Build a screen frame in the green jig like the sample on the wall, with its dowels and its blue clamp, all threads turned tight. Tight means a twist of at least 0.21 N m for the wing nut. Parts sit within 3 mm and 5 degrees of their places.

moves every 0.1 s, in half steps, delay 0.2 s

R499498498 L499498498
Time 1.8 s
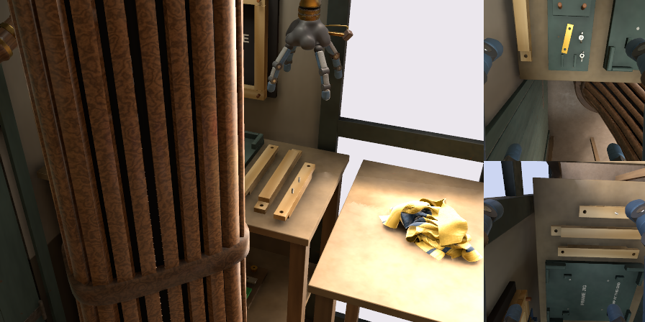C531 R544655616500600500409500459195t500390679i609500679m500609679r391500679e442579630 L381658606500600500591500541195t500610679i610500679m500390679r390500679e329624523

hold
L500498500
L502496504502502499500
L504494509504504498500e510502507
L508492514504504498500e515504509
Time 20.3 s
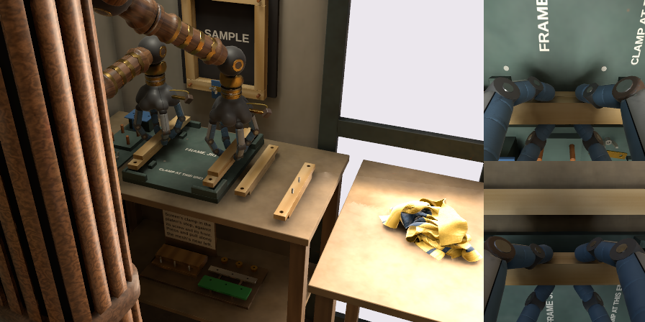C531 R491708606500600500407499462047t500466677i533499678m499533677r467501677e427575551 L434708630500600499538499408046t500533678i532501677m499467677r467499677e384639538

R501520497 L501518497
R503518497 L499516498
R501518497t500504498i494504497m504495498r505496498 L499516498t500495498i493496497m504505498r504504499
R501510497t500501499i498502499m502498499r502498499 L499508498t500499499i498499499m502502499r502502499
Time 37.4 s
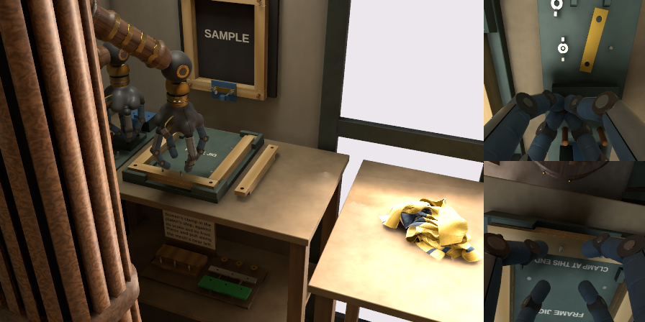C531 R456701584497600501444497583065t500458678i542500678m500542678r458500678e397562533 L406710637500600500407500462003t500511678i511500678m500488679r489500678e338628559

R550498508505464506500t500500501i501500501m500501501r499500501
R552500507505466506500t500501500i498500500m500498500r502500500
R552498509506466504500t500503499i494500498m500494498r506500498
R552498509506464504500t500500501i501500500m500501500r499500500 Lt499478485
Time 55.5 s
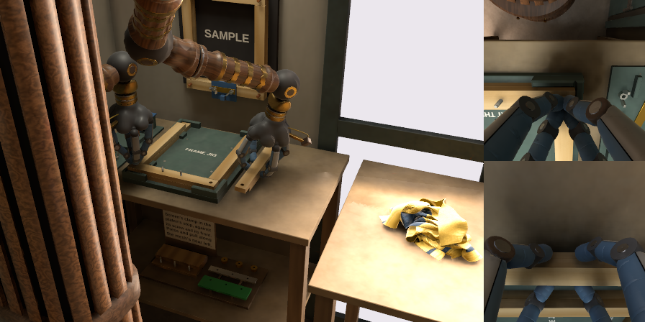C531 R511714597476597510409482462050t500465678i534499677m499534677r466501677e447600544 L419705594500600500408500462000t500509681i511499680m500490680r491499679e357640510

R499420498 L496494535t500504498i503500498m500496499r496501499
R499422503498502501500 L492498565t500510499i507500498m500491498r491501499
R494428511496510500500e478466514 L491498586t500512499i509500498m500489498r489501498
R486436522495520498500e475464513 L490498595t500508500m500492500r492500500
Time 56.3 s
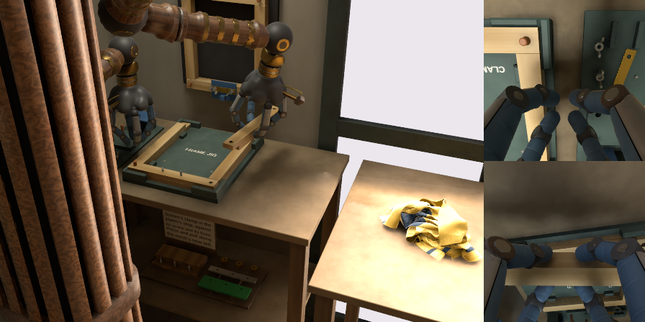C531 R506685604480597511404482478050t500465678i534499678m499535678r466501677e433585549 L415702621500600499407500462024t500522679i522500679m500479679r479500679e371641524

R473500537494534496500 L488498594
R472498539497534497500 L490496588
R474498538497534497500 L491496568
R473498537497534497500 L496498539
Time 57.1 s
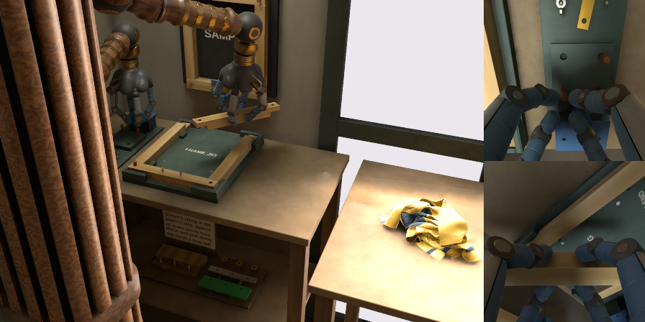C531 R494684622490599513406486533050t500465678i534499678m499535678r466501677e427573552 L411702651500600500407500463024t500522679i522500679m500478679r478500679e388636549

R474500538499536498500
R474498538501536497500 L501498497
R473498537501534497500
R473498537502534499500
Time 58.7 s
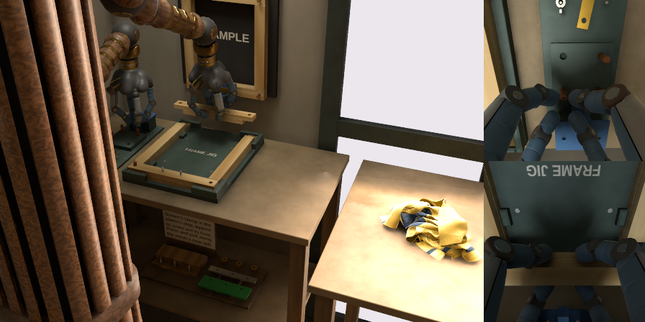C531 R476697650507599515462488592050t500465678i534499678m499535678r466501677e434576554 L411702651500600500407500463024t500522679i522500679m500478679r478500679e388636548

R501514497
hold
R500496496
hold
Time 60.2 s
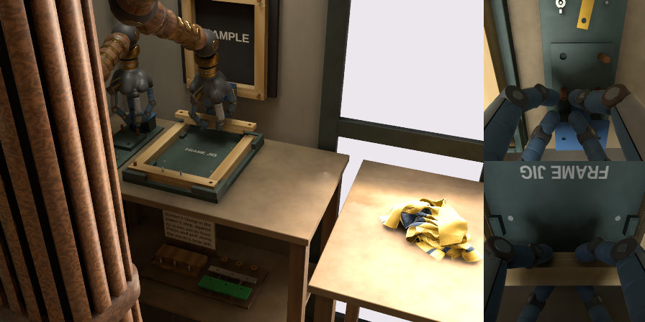C531 R476704650507598516462488592050t500465678i534499678m499535678r466501677e439581554 L411702651500600500407500463024t500522679i522500679m500478679r478500679e388636548

R503508497503500503500 L501520497
R505504496 L501526497
L501530497t500498500i497500500m500503500r502500500
R505496496 L501522497t500495500i495500500m500505500r505500500
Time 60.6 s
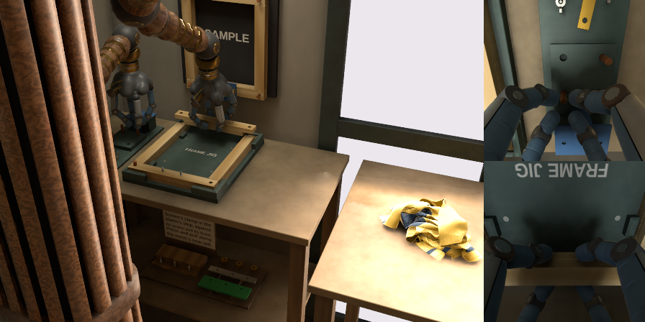C531 R476706650505598518462485591050t500465678i534499678m499535678r466501677e440581554 L411705651500600500407500463024t500522679i522500679m500478679r478500679e388636548

L501510497i495500500m500506500
R503500497499500498500 Lt500495500i494500500m500506500r505500500
R501502497 Lt500495500i494500500m500506500r505500500
R499506498499500498500 Lt500495500i494500500m500506499r505500500
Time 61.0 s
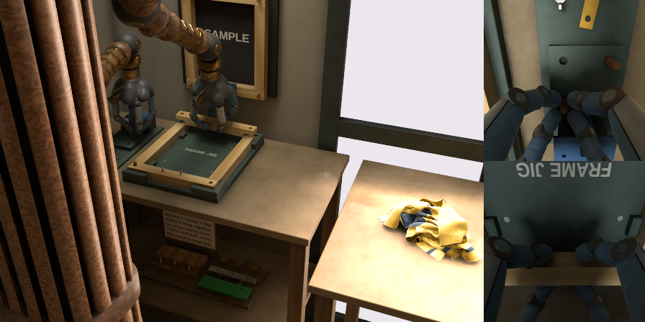C531 R477706650505598518462485591050t500465678i534499678m499535678r466501677e441582554 L411710651500600500407500463015t500517679i518500679m500483679r482500679e388636548

R499508498499500498500 Lt500495500i494500499m500507499r506500500
R501512497 Lt500500499i494500499m500502499r503500500
R500512500 Lt500495497i491500495m500509495r508500495
R503506501 Lt500485491i478500486m500522485r521500486
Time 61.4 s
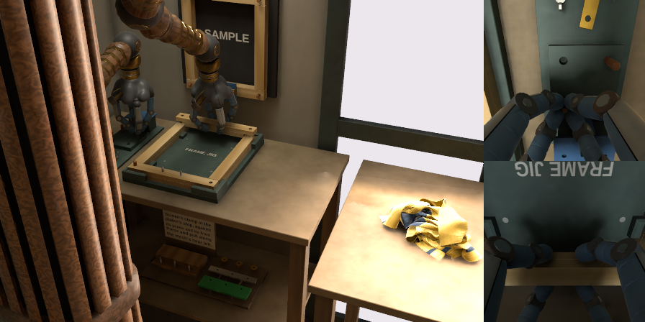C531 R477708650506598517462487591050t500465678i534499678m499535678r466501677e443583554 L411710651500600500407500463007t500513679i513500680m500487680r486500680e388636548

R504498505 Lt500477485i468500475m500533475r533500475
R505500506 Lt500476483i466500473m500535473r535500473
R505500506 Lt500477484
R503500503 Li467501475m499534474
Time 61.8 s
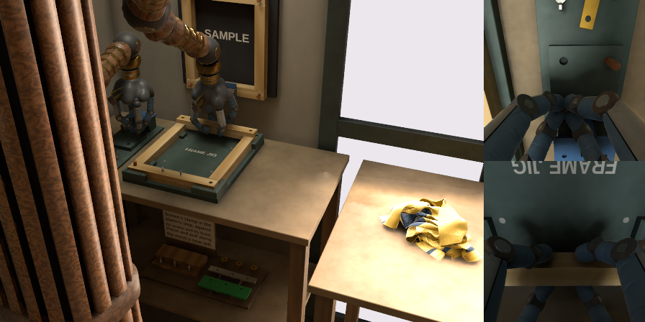C531 R477710651506598517462487592050t500465678i534499678m500535677r466501677e446584555 L411710651500600500407500463003t500512678i511500679m501489679r487500679e388636548

R502502499
R502506499
R502514499t500504499i495504498m503498499r503496499
R503514497t500501500i498501500m501499500r501499500
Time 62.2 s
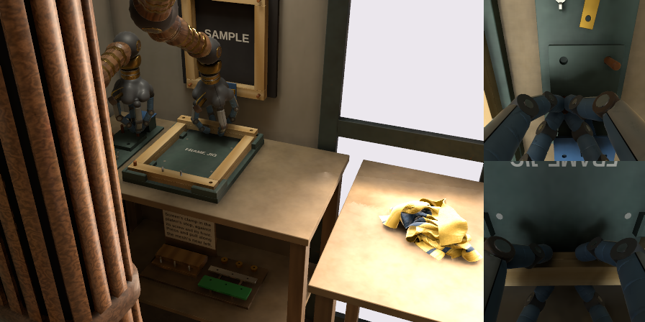C531 R477711653506598517462487592050t500465678i534499678m500535677r466501677e449585555 L411710651500600500407500463003t500511678i510499678m501489678r487499679e388636548

R501510497t500499500i501500500m500501500r499500500
R501502497i502500500m500501500r499500500
Rt500498500i502501500m500502500r498500500
Rt500497500i503501500m501503500r497500500
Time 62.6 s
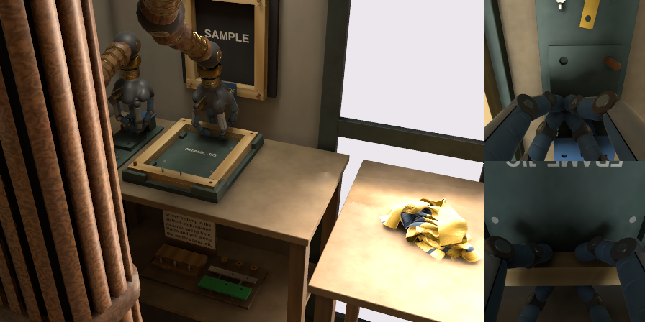C531 R477714653506598517462487592051t500464678i534498678m499535678r466501678e454587555 L411710651500600500407500463003t500511678i510499678m501489678r487499679e388636548

Rt500496500i504501500m501504500r496500500
Rt500496500m500503500r497500500
Rt500496501
R502498495502498499500
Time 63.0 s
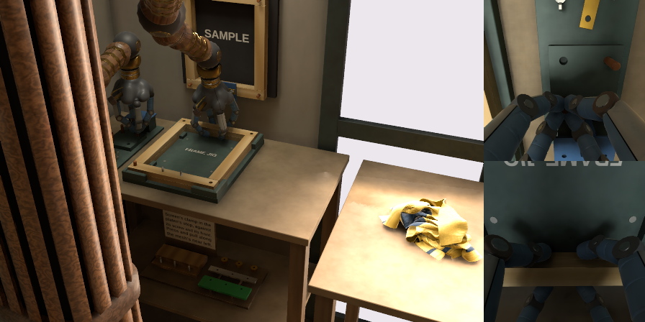C531 R477714653506598517462487592056t500463677i537498678m500538678r463501678e454587555 L411710651500600500407500463003t500511678i510499678m501489678r487499679e388636548

R500492496505498498500t500497501
R499482494511500495500t500497501
R499468492515500493500 Li468501475m498534474r535502473
R497456488516500493500i502501500m500501500r499499500
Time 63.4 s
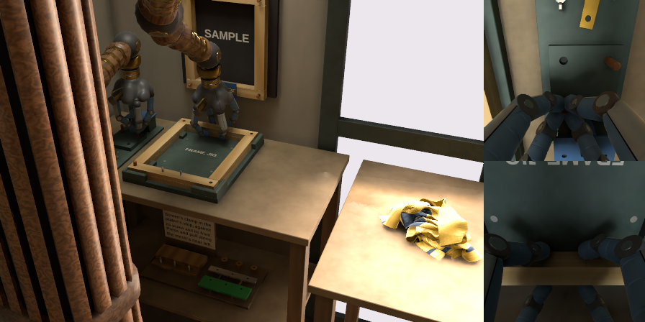C531 R478714653507598518461486591060t500460678i539499678m500539678r461501678e451587555 L411710651500600500407500463003t500511678i510499678m501489678r487499679e388636548

R495462478i502501501m500502501r498499501
R492474468i502501501e454492481
R497482455m500502501r498500501e457496478
R509482448i501500500
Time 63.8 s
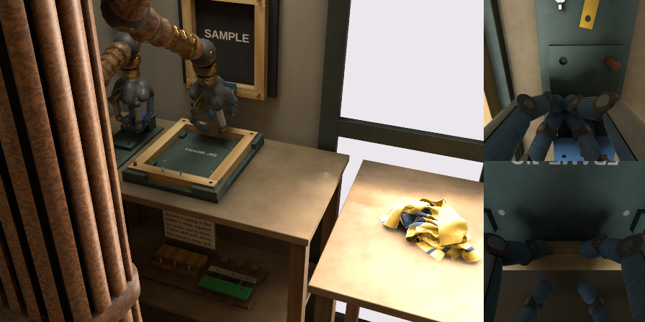C531 R477706651511595528460478589062t500459678i540500678m500540678r460500678e433583550 L411710651500600500407500463003t500511678i510499678m500489678r487500679e388636548

R532484450t500499501
R554490455r499500500
R572492461
R584492462
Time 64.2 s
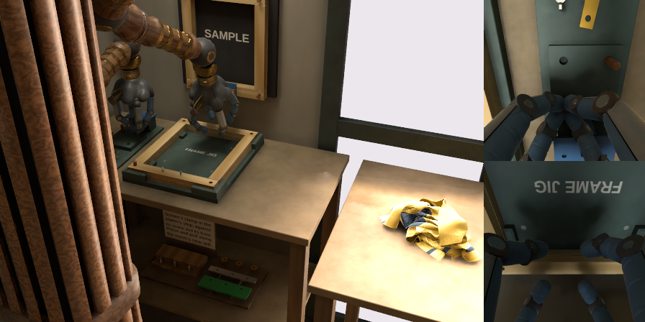C531 R479703641511595528460478589064t500458678i542500679m500542679r459500679e424581546 L411710651500600500407500463003t500511678i510499678m500489678r487500679e388636548

R586490461495500502500
R583488460491500504500e543504522
R580488455488502503500
R576490445486502504500
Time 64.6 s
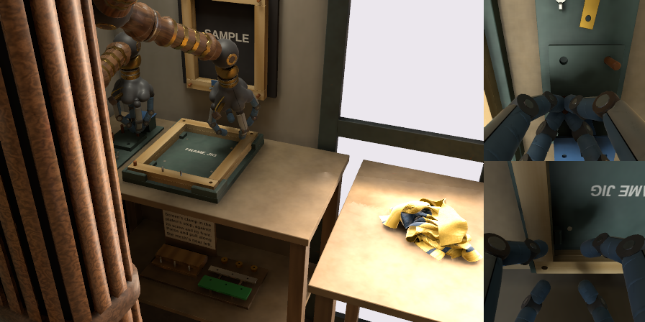C531 R496701633510596527461479590065t500457679i542500679m500542679r458500679e427580548 L411710651500600500407500463003t500511678i510499678m500489678r487500679e388636548

R570490433487500506500
R565490420487500506500
R557490408486500504500e520508504
R548490403486500504500e513512499
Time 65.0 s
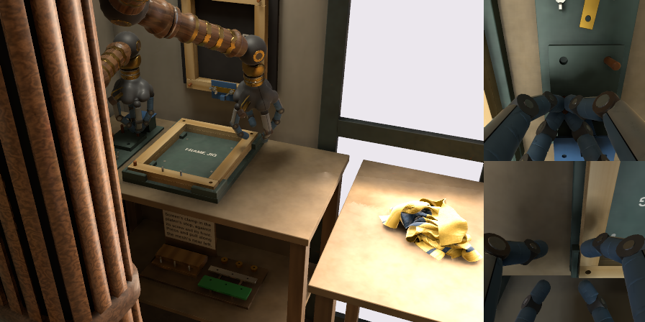C531 R513699621507598518461486591065t500458679i542500679m500542679r458500679e435580553 L411710651500600500407500463003t500511678i510499678m500489678r487500679e388636548

R545492400488500503500
R543492401489500505500
R540492400489500505500
R540494400489500505500
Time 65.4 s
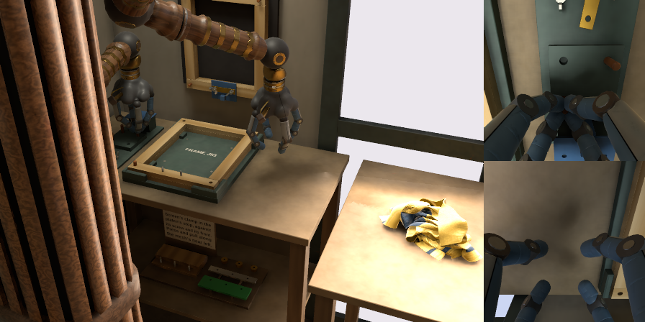C531 R524697600504600509462493592065t500458679i542500679m500542679r458500679e437581553 L411710651500600500407500463003t500511678i510499678m500489678r487500679e388636548

R540494400490500502500e521518497 L501490497t499477485i468501476m497534475r536502472
R542492399492502501500e519522494 L504478498
R541492398e519522494 L515458504
R541492398e522524495 L533446509
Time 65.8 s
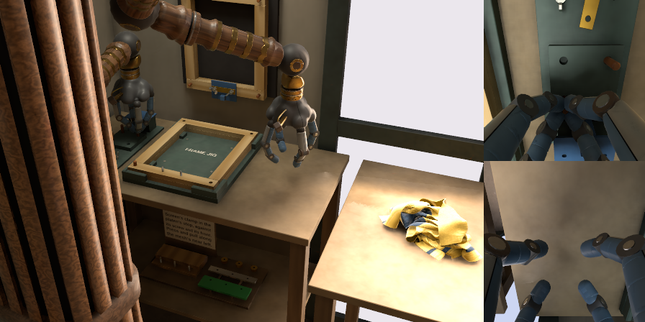C531 R534696576501600501462499592065t500458679i542500679m500542679r458500679e440585552 L411709651500600500407500463003t500511678i510500678m500489678r487500679e388636548

R541492398e525526493 L562452520
R541494398e530528493 L586470529
R540494400e533528491 L596484533
R541494398e538530492 L596494533t499477484r536501472
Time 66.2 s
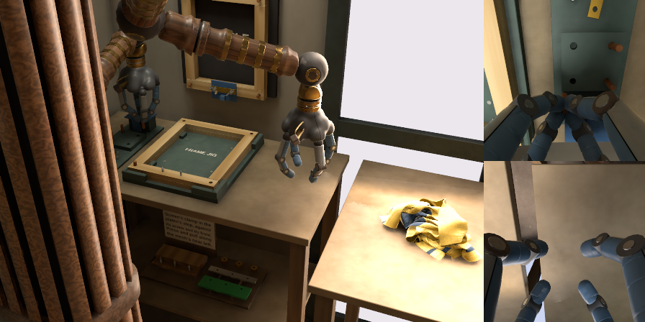C531 R542694554500600500462500593065t500458679i542500679m500542679r458500679e445590550 L421700655500600500407500463003t500512678i510500678m500489678r487500679e395633555

R541492398e542532490 L594496532
R539492397e547536487 L583498528
R539492399e550536484 L558496517
R539492399e553538482 L532496507
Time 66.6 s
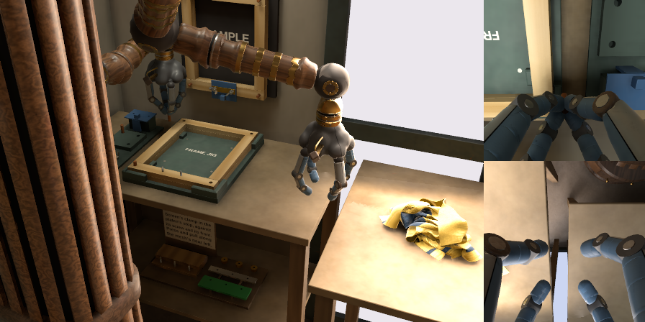C531 R552692532500600500462500593065t500458679i542500679m500542679r458500679e453597548 L442699662499600500407499463003t500512678i510500678m500489678r487500679e406625566

R539492397e556538479 L512496503t499477484m497533475
R539492399e559538475 L502498499501500497500t499477484
R539492399e564538471 Lt499477484
R538494399e565540468 Lt499477484i469502476
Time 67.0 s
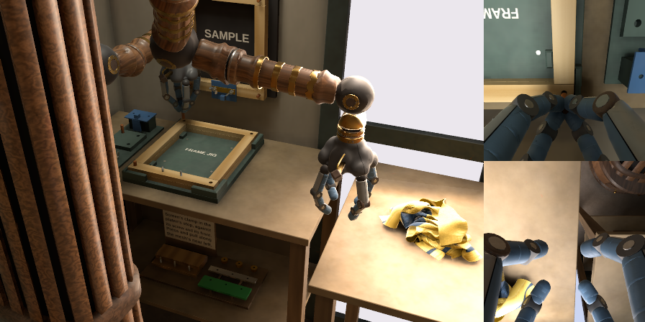C531 R559691512500600500462500593065t500458679i542500679m500542679r458500679e462604544 L449699664499600500407499463003t500512678i510500678m500489678r487500679e409623568

R540494400e565540464 Lt499477484
R540492400e566540457 Lt499477484r536501471
R540492400e566538452 Lt499477484
R540492400e566536448 Lt499477484
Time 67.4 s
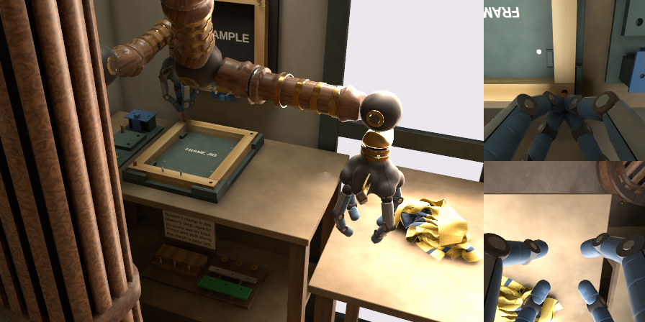C531 R568690490500600500462500593065t500458679i542500679m500542679r458500679e476612537 L449699664500600500407500463003t500512678i510500678m500489678r487500679e409624567

R539492407e564530447 Lt499477484
R535492418 Lt499477484
R523494439e548506480 L497500499t498477484
R509496461e541488508 Lt498477484
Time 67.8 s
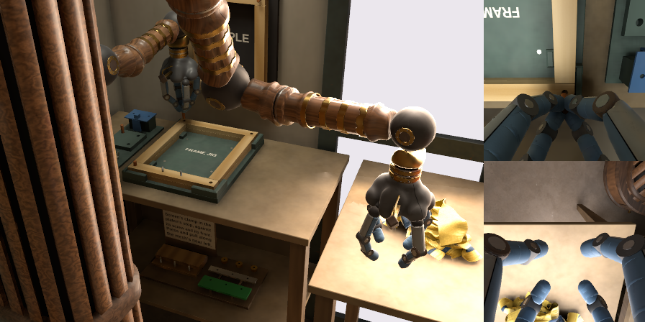C531 R577688469499600500462500593065t500458679i542500679m500542679r458500679e491620526 L449698664500600500407500463003t500512678i510500678m500489678r487500678e408624567

R502496479e529480520 Lt498477484i469501477
R497496493e515482519 Lt498477484m497533476
Re505490511 Lt498477484
R497498497 Lt498477484
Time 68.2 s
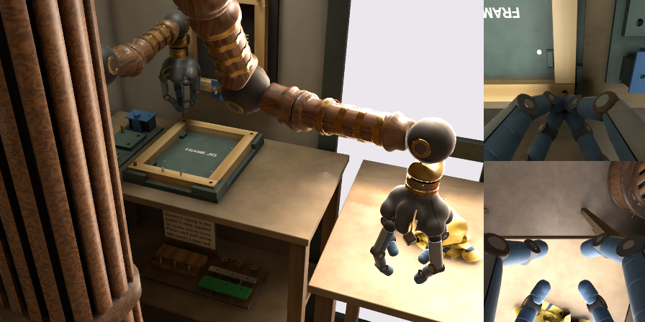C531 R581688459500600500462500593065t500458679i542500679m500542679r458500679e500620524 L449699664500600500407500463003t500512678i510500678m500489678r487500678e409624568

Lt498477484
Lt498477484
Lt498477484
Lt498477484
R496500502 L496498500t498477484
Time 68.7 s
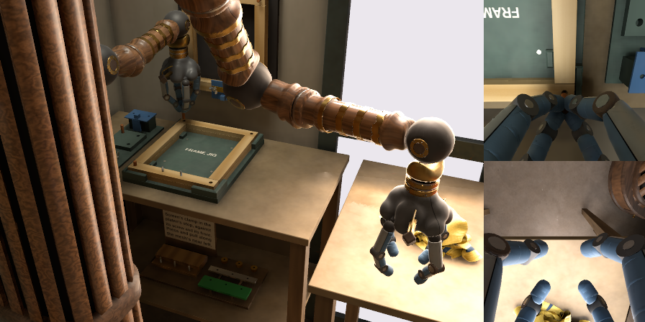C531 R581687459500600500463500593065t500458679i542500679m500542679r458500679e501619525 L449699664500600500407500463003t500512678i510500678m500489679r488500678e408624567

R495500502 Lt498477484
L496500500t498477484
Lt498477484r537502471
R497498499 Lt498477484
Lt498477484
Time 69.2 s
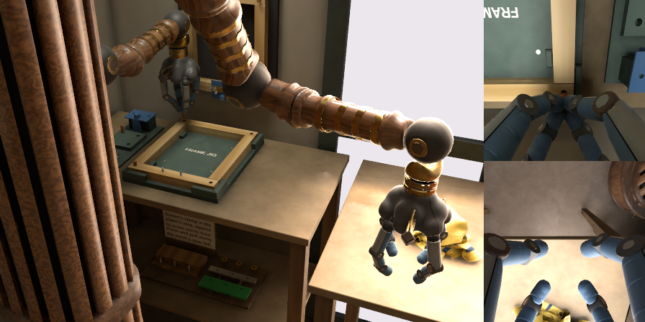C531 R580688459500600500463500593065t500458679i542500679m500542679r458500679e500618526 L448699665500600500407500463003t500512678i510500678m500489679r488500678e408624567

Lt498477484
L499502498t498477484
L499506498t498477484
L499508498t498477484
L499510498t498477484
L497514499t498477484i470501478
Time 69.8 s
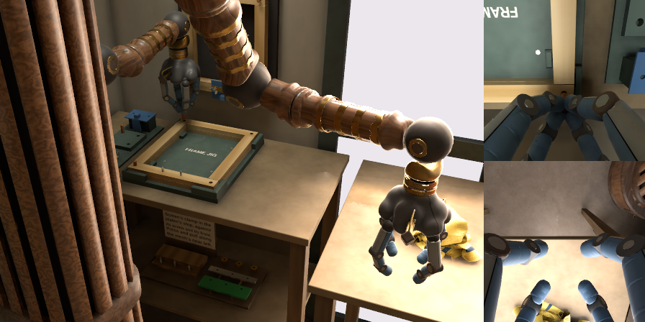C531 R580688459500600500463500593065t500458679i542500679m500542679r458500679e500618526 L448700664500600500407500463003t500512678i510500678m500489679r488500678e408623568

L497514499t498477484
L497514499t498477484
L497516499t498477484
Lt498477484
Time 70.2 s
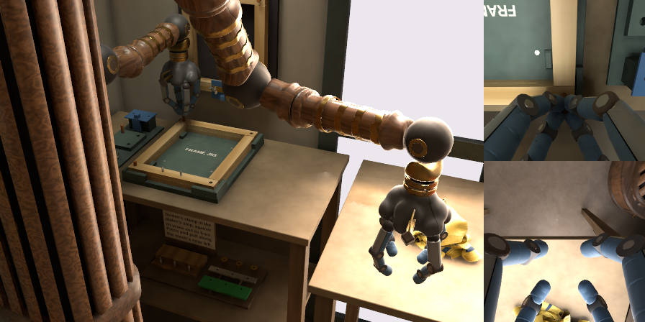C531 R580688459500600500463500593065t500458679i542500679m500542679r458500679e500618526 L449702665500600501407501463003t500511678i510500678m500489678r488500678e408623568

L497512497t498477484
Lt498477484
Lt498477484
L497510497t499486491i481501488m498521487r524501484
L497504497t500498499i496500498m500504498r505500498
L497496497t500501500i501500500m500499500r499500500
L497492497t500501500i501500500m500499500r499500500
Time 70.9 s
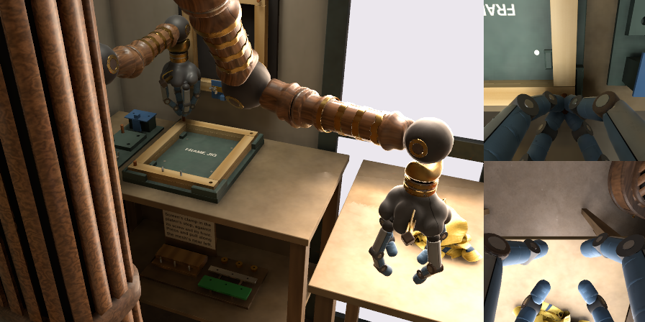C531 R580688459500600500463500593065t500458679i542500679m500542679r458500679e500618526 L449702665500600501407501463003t500512678i511500678m500489679r487500679e408623568

L497486497t500502499i501500499m500499499r499500499
L496480500t500502499i502500499m500498499r498500499
L496482500t500505500i506500499m500494499r495500499e511492506
L497490499i507500500m500493500r496500500
